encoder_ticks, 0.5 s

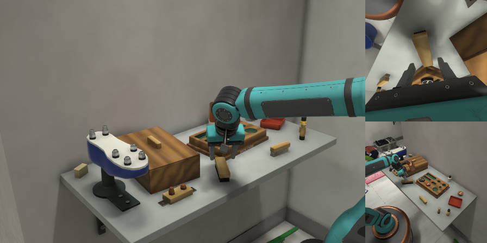R joints -35 -30 134 -22 64 61, 378 135 70, 39 -13 -91, 31 95 0, 58. Camera -588 658 640, 86 -34 -38, -38 -92 -2
1646,1703,3568,1803,2772,2738,58

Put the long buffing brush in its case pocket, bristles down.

1645,1703,3579,1804,2762,2749,58
